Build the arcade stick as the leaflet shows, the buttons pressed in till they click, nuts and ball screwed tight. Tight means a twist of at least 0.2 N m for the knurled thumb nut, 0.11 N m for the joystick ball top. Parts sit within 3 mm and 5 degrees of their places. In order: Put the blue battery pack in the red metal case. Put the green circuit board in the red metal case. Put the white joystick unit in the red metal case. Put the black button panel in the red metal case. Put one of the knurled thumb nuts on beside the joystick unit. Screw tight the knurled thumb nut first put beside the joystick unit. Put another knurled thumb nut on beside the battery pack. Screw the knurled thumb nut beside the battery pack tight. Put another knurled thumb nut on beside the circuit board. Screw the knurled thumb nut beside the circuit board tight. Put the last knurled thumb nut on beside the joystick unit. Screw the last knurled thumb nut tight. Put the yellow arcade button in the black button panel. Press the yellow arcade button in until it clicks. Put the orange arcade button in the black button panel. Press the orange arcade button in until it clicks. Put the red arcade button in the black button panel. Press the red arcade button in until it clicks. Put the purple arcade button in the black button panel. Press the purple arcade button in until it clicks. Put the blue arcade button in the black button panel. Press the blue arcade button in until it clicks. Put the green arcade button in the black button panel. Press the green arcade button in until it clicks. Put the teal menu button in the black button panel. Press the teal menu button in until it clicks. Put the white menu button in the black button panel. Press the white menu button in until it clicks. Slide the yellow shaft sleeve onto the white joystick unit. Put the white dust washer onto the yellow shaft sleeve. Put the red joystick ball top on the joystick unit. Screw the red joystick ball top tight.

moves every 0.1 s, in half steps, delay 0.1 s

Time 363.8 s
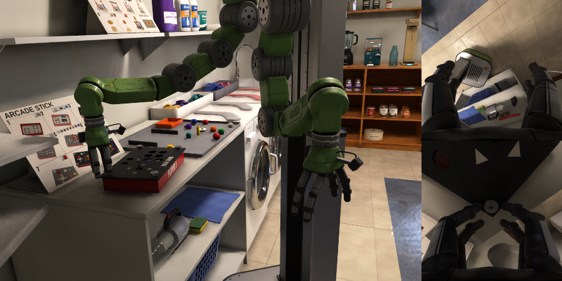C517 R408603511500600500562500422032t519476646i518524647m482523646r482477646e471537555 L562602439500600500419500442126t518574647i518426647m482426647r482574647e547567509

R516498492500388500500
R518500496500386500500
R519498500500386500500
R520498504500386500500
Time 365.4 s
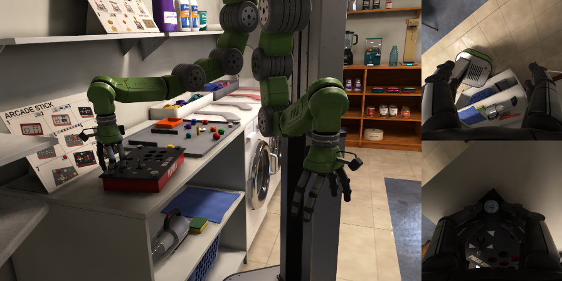C517 R415603517500600500430500572032t519476646i518524647m482524647r482477646e478538561 L562602439500600500419500442126t518574647i518426647m482426647r482574647e547567509

hold
hold
hold
hold
R500500500500502500500t500502500i500497500m500497500r500502500
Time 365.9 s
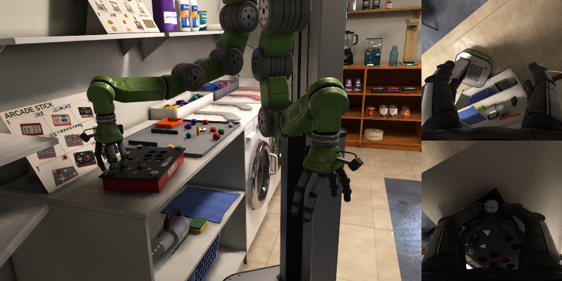C517 R415603517499600500426499568032t519476646i518524647m482524647r482477646e479538561 L562602439500600500419500442126t518574647i518426647m482426647r482574647e547567509

R502500499500506500500t500508500i500491500m500492500r500508500
R504500499500516500500t500509500i500491500m500492500r500508500
R506500500500532500500t500505499i500492498m500492498r500508498
R507500495500566500500t500510496i500483493m500485494r500515494
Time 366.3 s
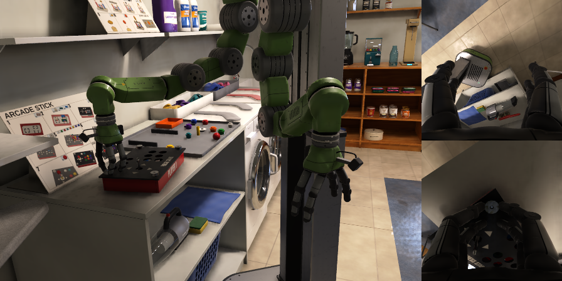C517 R415603516500600501441499581021t519482647i518519647m482514645r482486645e479538560 L562602439500600500419500442126t518574647i518426647m482426647r482574647e547567509

R509500489500598500500t500517492i500474487m500477489r500523489
R507498485498610501500t500518491i500474487m500480489r500519490
R503498484498612501500t500520491i500471487m500484492r500516492
R499498485500612500500
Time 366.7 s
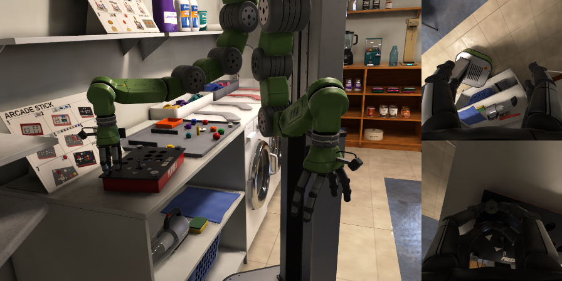C517 R416603513500600500508500600019t519483646i518517646m482505642r482495641e478540559 L561602439500600500419500442126t518574647i518426647m482426647r482574647e547567509

R497498486500614500500
R494498487501614502500
R490498489499614503500
R487498492498614501500
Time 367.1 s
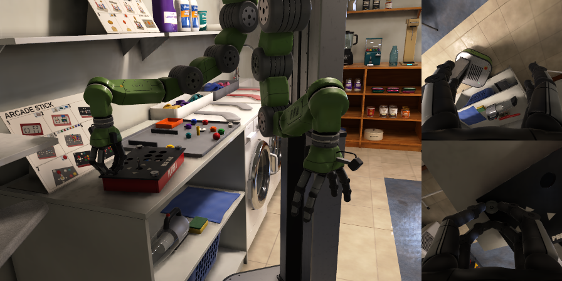C517 R414603510500600500586500550019t519483646i518517646m482505642r482495642e476539556 L561602439500600500419500442126t518574647i518426647m482426647r482574647e547567509

R486498496498614501500
R485498499500612500500
R484498501500612500500
R485498505501614502500
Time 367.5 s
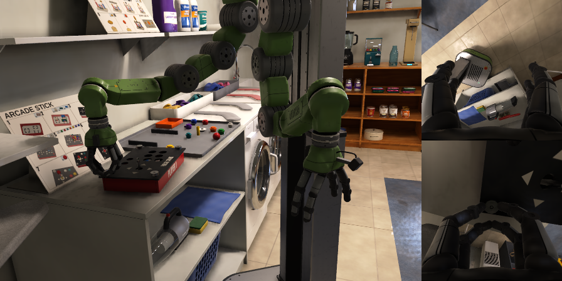C517 R410603509501600501598500479019t519483646i518517646m482505642r482495642e472537555 L562602439500600500419500442126t518574647i518426647m482426647r482574647e547567509

R486498509499614503500
R488498513499614503500
R491498516500614500500
R493498517500612500500
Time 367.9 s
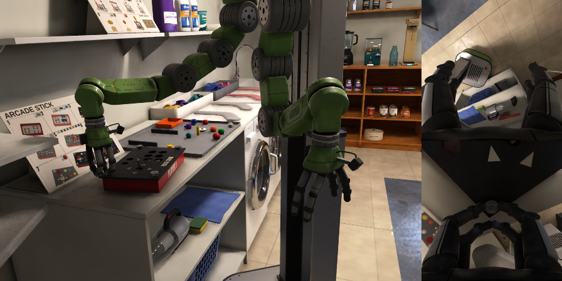C517 R407603512500600500538500408019t519483646i518517646m482505642r482495642e471537555 L562602439500600500419500442126t518574647i518426647m482426647r482574647e547567509

R496498518501612502500
R500498519501614502500
R505498520498610501500
R505498515498590501500
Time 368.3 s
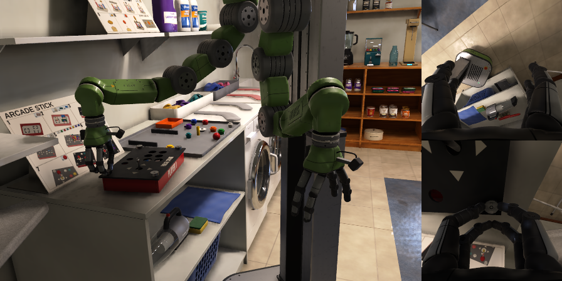C517 R407603515500600500467500406019t518482646i518517646m482505642r482495642e472540558 L562602439500600500419500442126t518574647i518426647m482426647r482574647e547567509

R506498511500568500500
R503498508500538500500
hold
hold
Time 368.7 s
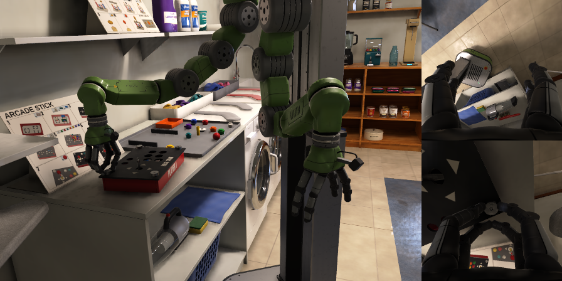C517 R408603516500600500439500421018t518483646i518516646m482505642r482495642e473542559 L562602439500600500419500442126t518574647i518426647m482426647r482574647e547567509

hold
R502498512500540500500
R505498515501578502500
R508498516501592502500
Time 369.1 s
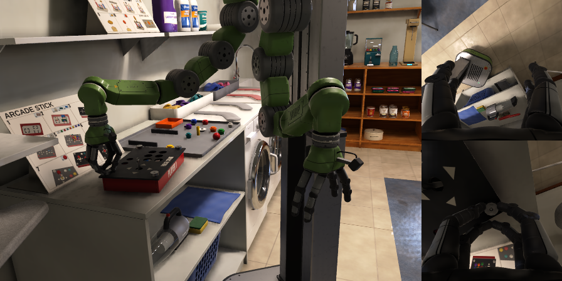C517 R409603517500600500420500440018t518483646i518516646m482505642r482495642e474543559 L562602439500600500419500442126t518574647i518426647m482426647r482574647e547567509

R513498512500588500500
R509500507500556500500
hold
hold
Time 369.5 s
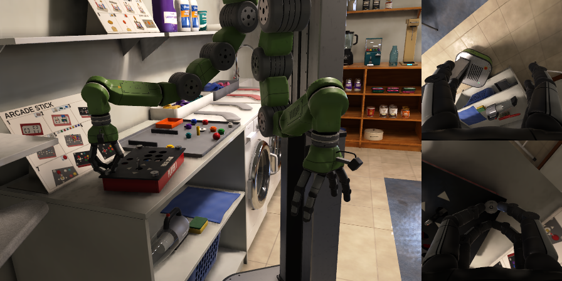C517 R410603518499600500403499478019t517483646i518517647m482505642r482495642e475545560 L561602439500600500419500442126t518574647i518426647m482426647r482574647e547567509

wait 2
Ri499472486
Rt501510496i499485494m500492496r500508496
R501500504500504500500t500499500i500499500m500499500r500501500
Ri500501500m500501500r500499500
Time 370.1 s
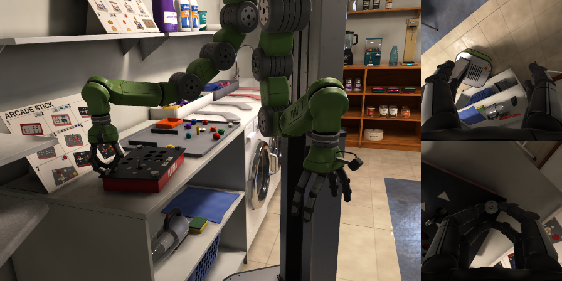C517 R410603518499600500403499478021t517481646i518518647m482506642r482494642e475545560 L562602439500600500419500442126t518574647i518426647m482426647r482574647e547567509

Rt500499500i500501500m500501500r500499500
R503498501t500499500i500501500m500502500r500498500
Rt500498500i500502500m500502500r500498500
Rt501491500i500509499m500514502r500487502
Rt501488500i500512499m500519503r500481503
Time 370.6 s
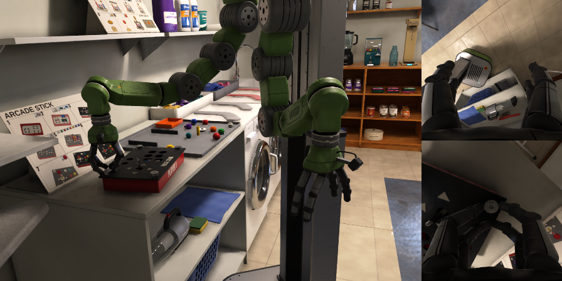C517 R410603518500600500402500479027t517479646i518521647m482509643r482491643e475545560 L561602439500600500419500442126t518574647i518426647m482426647r482574647e547567509

Rt501492500i500509500m500517503r500482503
Rt501498500i500504500m500511502
Rm500506501r500494501
hold
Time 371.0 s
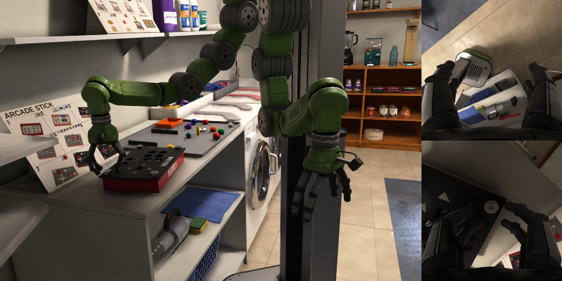C517 R410603518500600500402500479046t518469646i518531647m482528646r482472646e475545560 L562602439500600500419500442126t518574647i518426647m482426647r482574647e547567509

R503486508500498500500
R507466519500496500500
R516462547500492500500
R530480587499484498500
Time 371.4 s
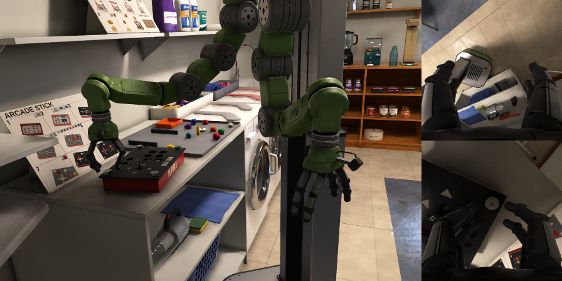C517 R411599521499600500403499477045t519470646i518531647m482530646r482470646e477548563 L561602439500600500419500442126t518574647i518426647m482426647r482574647e547567509

R540496615499478498500
R544502627501476497500
R545502628502476499500
R544504627502476499500
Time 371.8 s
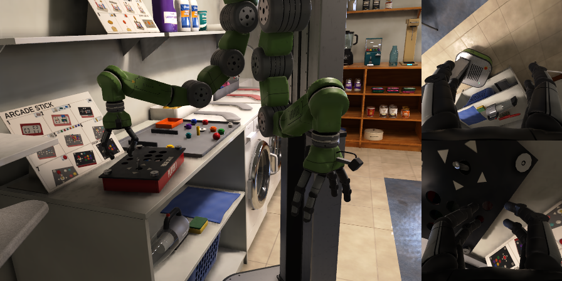C517 R419597545499600499408499461045t519470646i518531647m482530646r482470646e489557578 L562602439500600500419500442126t518574647i518426647m482426647r482574647e547567509

R543504625503476497500
R543502625503476497500
R542502627501476497500e556494546 Le500502500
R542504627501476497500
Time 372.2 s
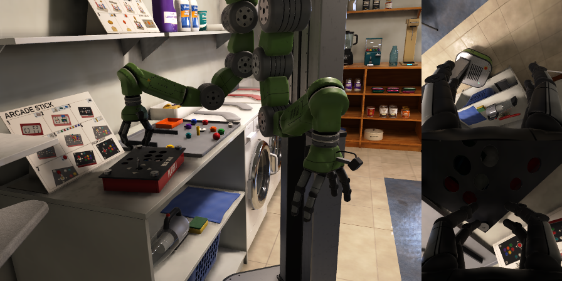C517 R428598572499600499416499445045t519470646i518531647m482530646r482470646e501560590 L561602439500600500419500442126t518574647i518426647m482426647r482574647e547568509

R544504627503476497500
R544504627504476499500
R543502623502478499500
R541502619502478499500
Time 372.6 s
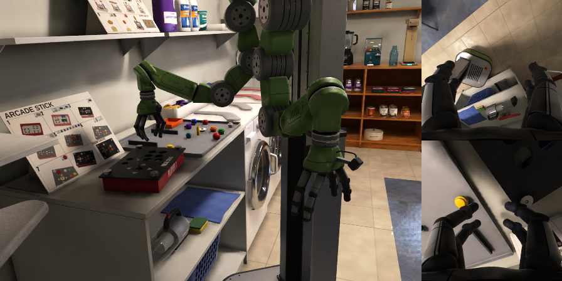C517 R437598599500600499427499432045t519470646i518531647m482530646r482470646e511559596 L562602439500600500419500442126t518574647i518426647m482426647r482574647e547568509

R535508600502482499500
R526518569502488499500
R515520537
R505510515
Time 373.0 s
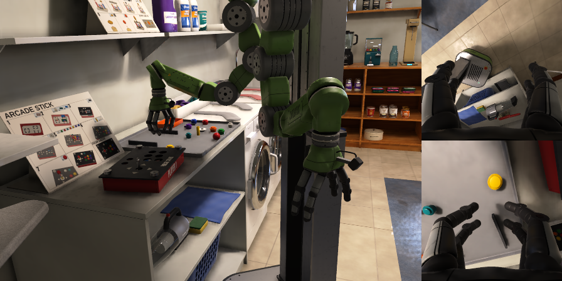C517 R443601617500600499435499424045t519470646i518531647m482530646r482470646e515559598 L562602439500600500419500442126t518574647i518426647m482426647r482574647e547568509

hold
R502500499502500499500
hold
B497503503
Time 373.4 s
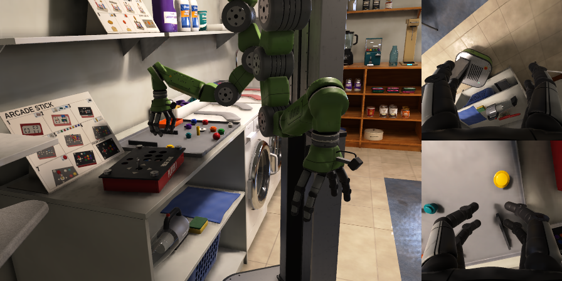C517 R444602618500600500435500424045t519470646i518531647m482530646r482470646e515559598 L562602439500600500419500442126t518574647i518426647m482426647r482574647e547568509

B491512509
R504498499 B484521515
B483522516
B489514510
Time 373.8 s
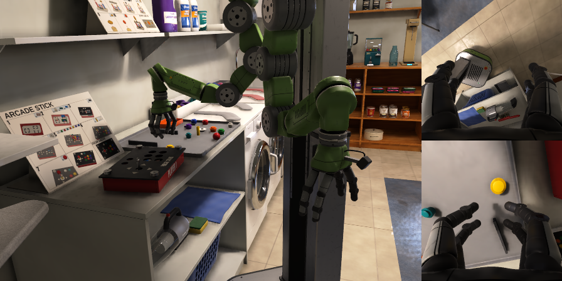C517 R448602609500600500438500421045t519470646i518531647m482530646r482470646e521559591 L572602434500600500421500439126t518574647i518426647m482426647r482574647e555568503

hold
hold
hold
hold
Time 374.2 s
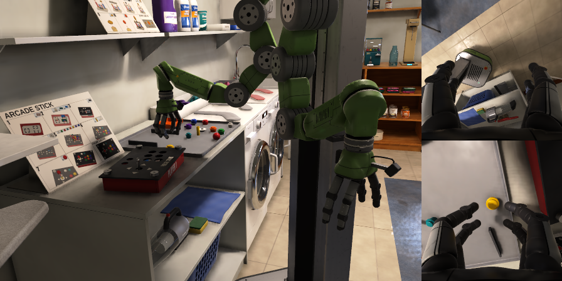C517 R449602607500600500439500421045t519470646i518531647m482530646r482470646e521560590 L574602433500600500421500438126t518574647i518426647m482426647r482574647e557567503

hold
hold
hold
hold
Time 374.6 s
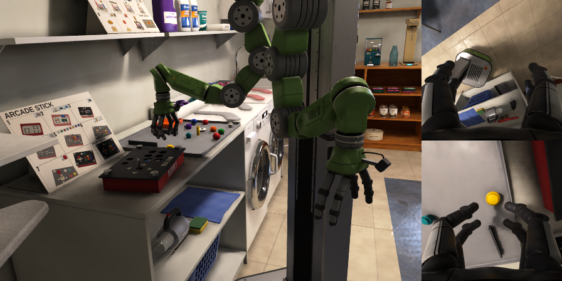C517 R449602607500600500439500421045t519470646i518531647m482530646r482470646e521559590 L574602433500600500421500438126t518574647i518426647m482426647r482574647e557568502

hold
hold
hold
hold
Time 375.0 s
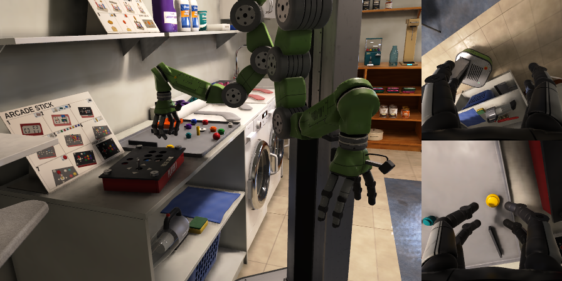C517 R449602607500600500439500421045t519470646i518531647m482530646r482470646e521560590 L574602433500600500421500438126t518574647i518426647m482426647r482574647e557568502

hold
hold
hold
hold
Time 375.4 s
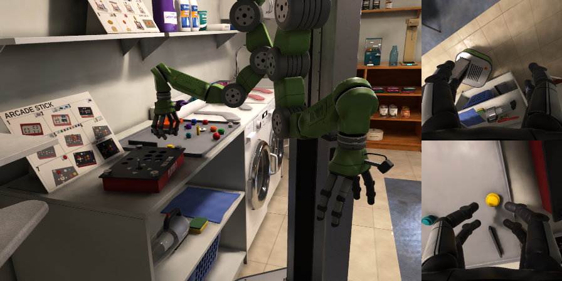C517 R449602607500600500439500421045t519470646i518531647m482530646r482470646e521560590 L574602433500600500421500438126t518574647i518426647m482426647r482574647e557568502

R502500499
hold
hold
hold
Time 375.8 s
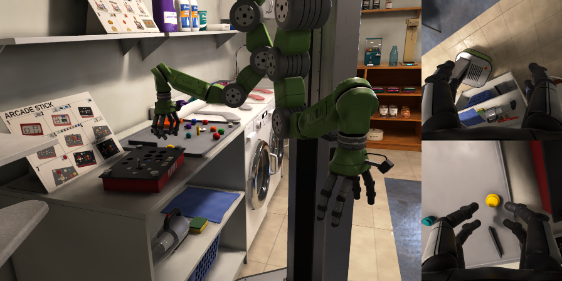C517 R449602607500600500439500421045t519470646i518531647m482530646r482470646e521560590 L574602433500600500421500438126t518574647i518426647m482426647r482574647e557568502

R497516499500498500500
R492536501
R492544503500498500500
R496544501
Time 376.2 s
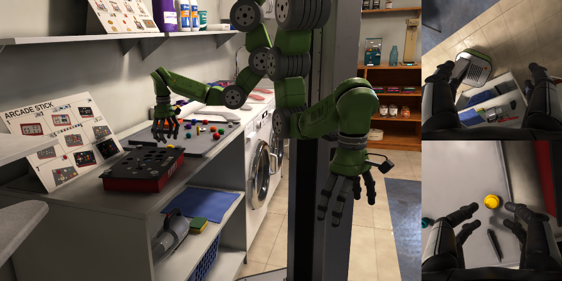C517 R448608607501600500440500420045t519470646i518531647m482530646r482470646e521562590 L574602433500600500421500438126t518574647i518426647m482426647r482574647e557568502

R500536500
R502526499
R502512499
hold
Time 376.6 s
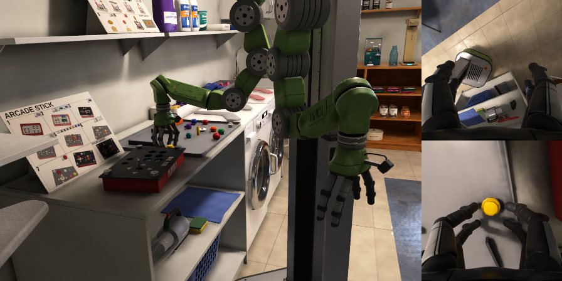C517 R448614607500600500440500420045t519470646i518531647m482530646r482470646e521564590 L574602433500600500421500438126t518574647i518426647m482426647r482574647e557568502

R501500502
R501500502
hold
hold
R500498500
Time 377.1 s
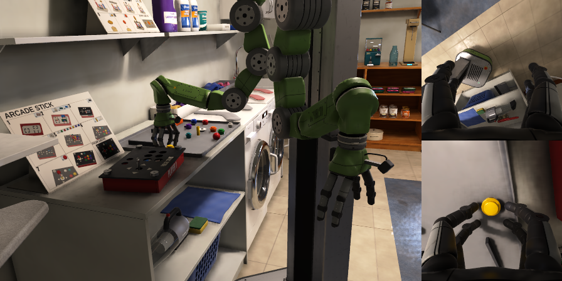C517 R447615607500600500440500420045t519470646i518531647m482530646r482470646e521564590 L574602433500600500421500438126t518574647i518426647m482426647r482574647e557568502

R499498503
hold
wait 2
R502500499t500505500i500495500m500495500r500505500
Rt500511500i500489500m500489500r500511500
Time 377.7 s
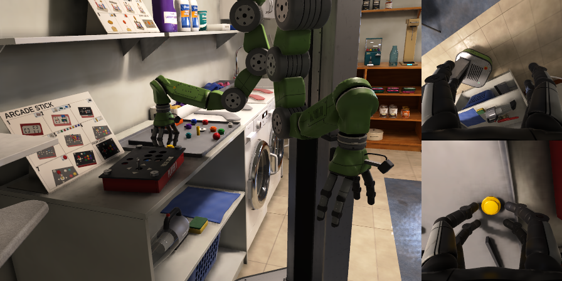C517 R447614607500600500440500420045t519470646i518531647m482530646r482470646e521564590 L574602433500600500421500438126t518574647i518426647m482426647r482574647e557568502

Rt500512500i500488500m500488500r500511500
Rt500502500i500497500m500497500r500502500
Rt500504498i500492497m500495498r500505498
Rt500508496i500485494m500490495r500510495
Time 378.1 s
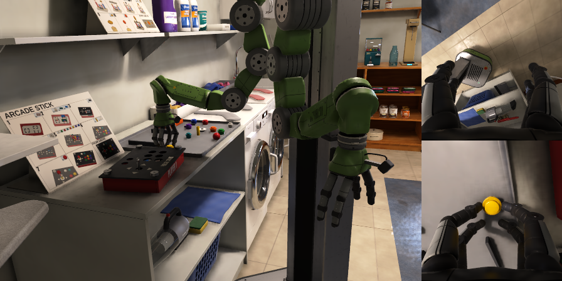C517 R447614607500600500440500420032t519477647i518524647m482520647r482479646e521564590 L574602433500600500421500438126t518574647i518426647m482426647r482574647e557568502

Rt500511496i500484494m500487495r500513495
Rt500513496i500483495m500489497r500511497
R500486500i500484495m500494499r500506499
R500462500
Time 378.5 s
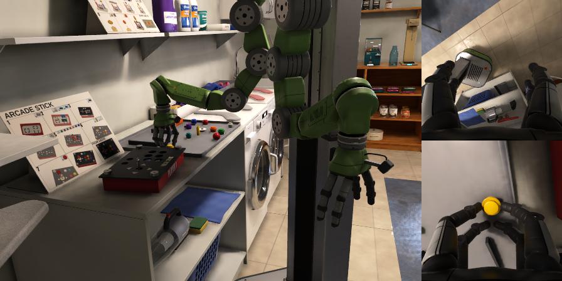C517 R447614607500600500440500420029t519478646i518523646m482507642r482492642e521564590 L574602433500600500421500438126t518574647i518426647m482426647r482574647e557568502

R499440492500494500500r500501500
R496426476500486500500
R489436451500470500500
R481462422500444500500
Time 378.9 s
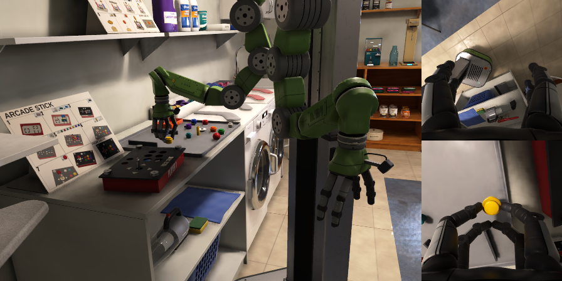C517 R446601604499600500446500416029t519478646i518523646m482507642r482492642e519559589 L574602433500600500421500438126t518574647i518426647m482426647r482574647e557568502

R477488402500428500500
R473500393500424500500
R472502389498422501500
R472502389497422499500
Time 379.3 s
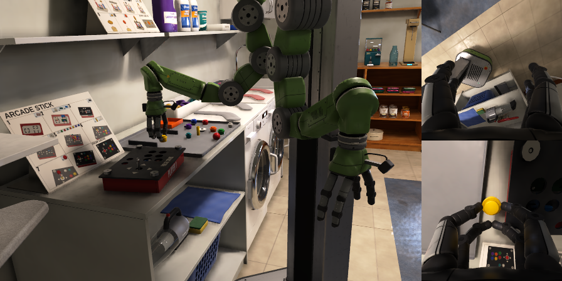C517 R441599582500600501496501400029t519478646i518523646m482507642r482492642e514557585 L574602433500600500421500438126t518574647i518426647m482426647r482574647e557568502

R473502393498426501500
R475502398498430501500
R481502415498440501500
R485500439498456501500
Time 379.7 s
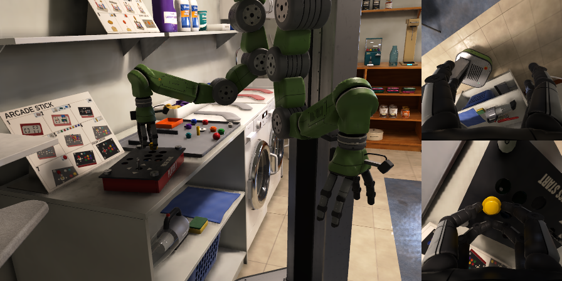C517 R435599559501600501548500412029t519478646i518523646m482507642r482492642e506554579 L574602433500600500421500438126t518574647i518426647m482426647r482574647e557568502

R492500465499474503500
hold
R502498499498498501500
R501498504498500501500
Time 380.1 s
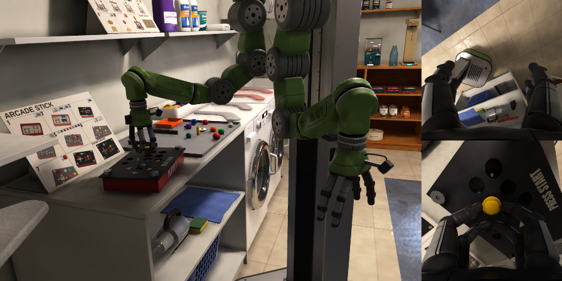C517 R434600553500600501562501422029t519478646i518523646m482507642r482492642e505554577 L574602433500600500421500438126t518574647i518426647m482426647r482574647e557568502

hold
hold
hold
hold
R500502500
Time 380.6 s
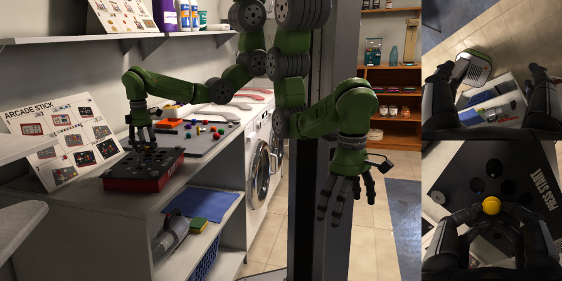C517 R433600553500600500562500422029t519478646i518523646m482507642r482492642e505554577 L574602433500600500421500438126t518574647i518426647m482426647r482574647e557568502

R500506500
R501508502
R503508501
R501508502
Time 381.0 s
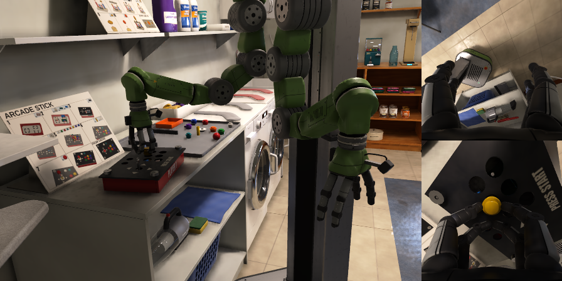C517 R433601553500600500562500422029t519478646i518523646m482507642r482492642e505554577 L574602433500600500421500438126t518574647i518426647m482426647r482574647e557568502

R501508502
R503508501
R503506501
hold
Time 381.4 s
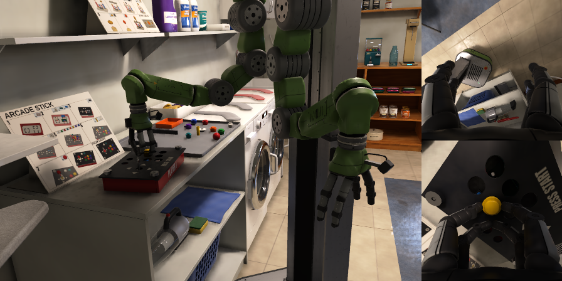C517 R433603553500600500562500422029t519478646i518523646m482507642r482492642e505555577 L574602433500600500421500438126t518574647i518426647m482426647r482574647e557568502

hold
hold
R503500501t500509497i500487496m500500499
Rt500503499i500495499m500499500r500501500
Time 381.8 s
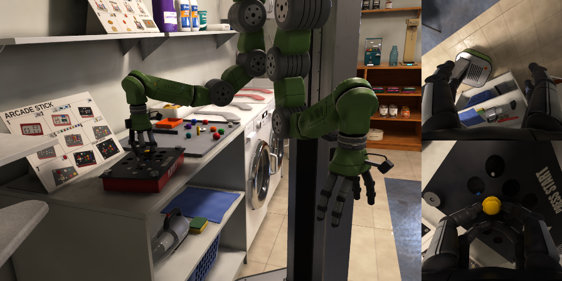C517 R433603553500600500562500422029t519478646i518523646m482507642r482492642e505555577 L574602433500600500421500438126t518574647i518426647m482426647r482574647e557568502

Rt500499500i500501500m500501500r500499500
Rt500499500i500501500m500501500r500498500
Rt500499500i500502500m500502500r500497500
Rt500498500i500502500m500503500r500497500
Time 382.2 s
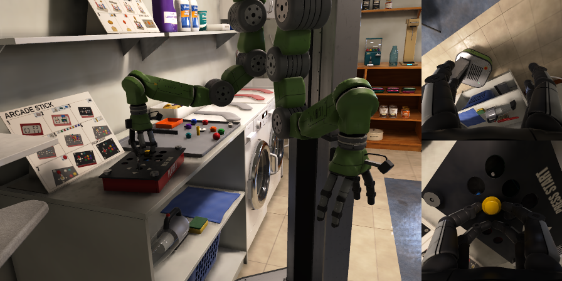C517 R433604553500600500562500422033t519476647i518524646m482508642r482491642e505555577 L574602433500600500421500438126t518574647i518426647m482426647r482574647e557568502

Rt500497500i500504500m500504501r500496501
Ri500504500
Rt500500499i500504500m500502500r500498500
Rt500501500i500503500
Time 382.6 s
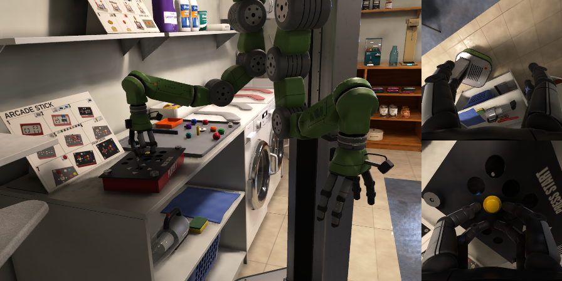C517 R433604553500600500562500422039t519473646i518528646m482512643r482487643e505555577 L574602433500600500421500438126t518574647i518426647m482426647r482574647e557568502

hold
R503492501t500501500
R504484501
Ri500498500m500508502r500493502
R503496501i500497500m500511503r500490503
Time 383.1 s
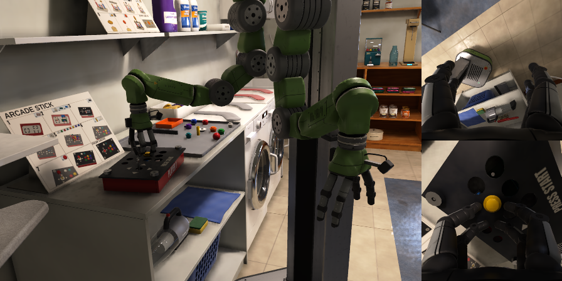C517 R433602553499600500562500422039t519475646i518530646m482512642r482487642e505555577 L574602433500600500421500438126t518574647i518426647m482426647r482574647e557568502

Rt500499500m500511503r500490503
Rm500507502r500493502
hold
Rm500502501r500498501
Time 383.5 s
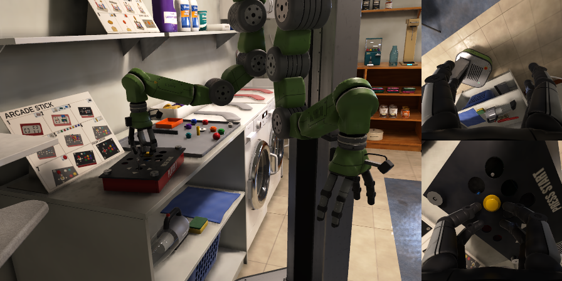C517 R433602553500600500562500422037t519474646i518527646m482524646r482476646e505555577 L574602433500600500421500438126t518574647i518426647m482426647r482574647e557568502

Rt500504501i500496501m500497501r500503501
R503500501i500491501
Rt500505500i500496500m500495500r500505500
R503502501t500506500i500494500m500495500r500505500
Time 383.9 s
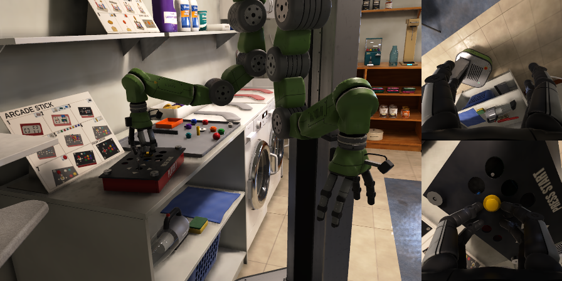C517 R433602553500600500562500422027t519478647i518521647m482521647r482478647e505555577 L574602433500600500421500438126t518574647i518426647m482426647r482574647e557568502

R503504501t500508498i500490497m500490497r500510497
R502506499t500502500i500498500m500498500r500502500
R502508499i500499500
R503512501r500498501
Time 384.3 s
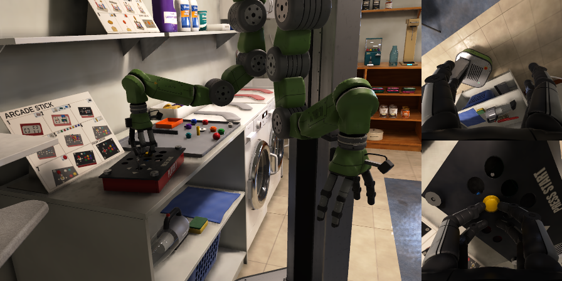C517 R433603553500600500562500421021t519482647i518518646m482517646r482483646e505555577 L574602433500600500421500438126t518574647i518426647m482426647r482574647e557568502

R501514502
Rt499501500
R501506502
R501498502
